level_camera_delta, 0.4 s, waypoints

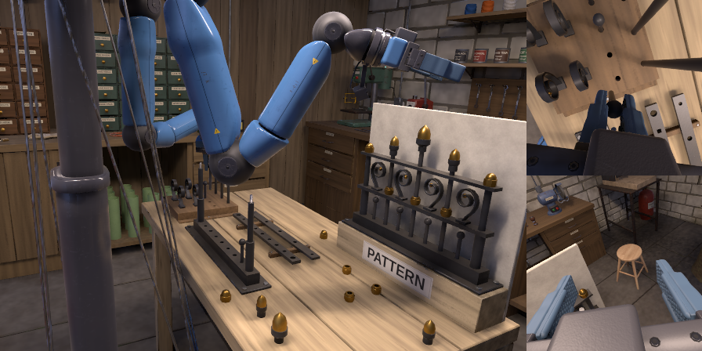R 340 -5 779, 95 29 -12, -13 0 -99, 94. L -193 373 1537, 1 96 29, 100 0 -4, 18. Base. Camera 573, 1 25 97, 100 -3 0

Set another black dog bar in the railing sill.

R500500500 L531470399492558502482 B500500500
